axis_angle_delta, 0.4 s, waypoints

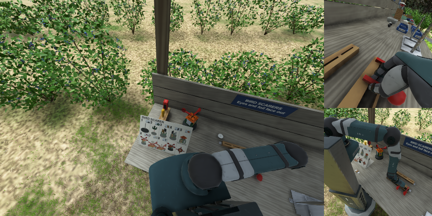R 85 -540 43, 34 -18 -92, -47 -88 -1, 7, tips 15 34 124, 21 56 126, 4 56 125. Base. Camera 13 159 1051, 59 -10 -80, -17 -98 0

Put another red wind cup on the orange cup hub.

position: 0.1 0.1 0.6; rotation: 0.17 -0.62 0.76 0.2; gripper: 0.0; thumb: 0.1 1.3 -0.4; index: -0.1 -1.0 -0.4; middle: 0.0 -0.4 -0.2
base: 0.0 0.0 0.0
